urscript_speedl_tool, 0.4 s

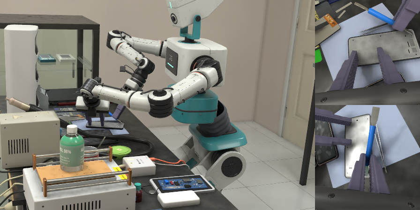R -149 608 1936, -46 83 -30, 17 42 89, 9. L -228 621 1876, 2 74 68, 100 0 -3, 42. Base. Camera 646, 1 27 96, 100 -5 0

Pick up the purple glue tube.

speedl(in_tool([0.050, 0.014, -0.072, 0.00, 0.00, 0.00]), a=5) # right
rq_move(255) # right
speedl(in_tool([0.077, -0.001, -0.080, 0.01, 0.00, -0.02]), a=5) # left
rq_move(171) # left
set_base([0.000, 0.000, 0.000])
